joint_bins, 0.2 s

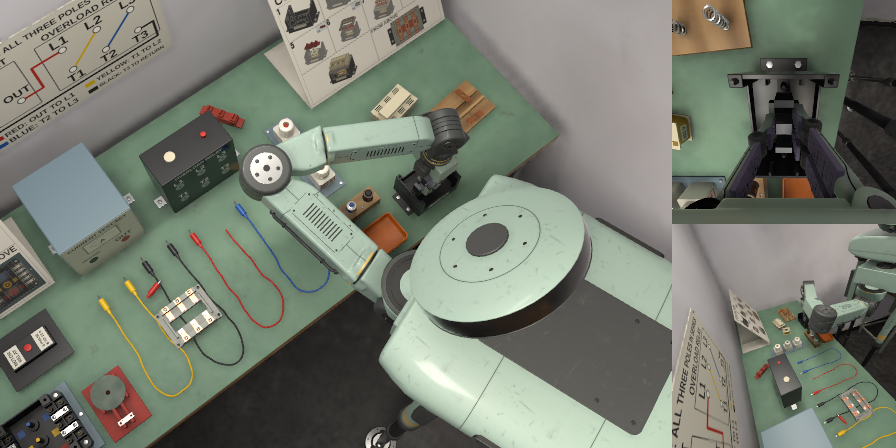R joints 0 103 85 136 77 85 -26, 344 -310 47, 1 0 -100, -94 34 0, 19. Torso joints 618. Base. Camera 180 390 1623, 17 -30 -94, -84 -54 2

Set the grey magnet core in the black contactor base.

128 127 130 129 130 127 127 21 128 128 128 128
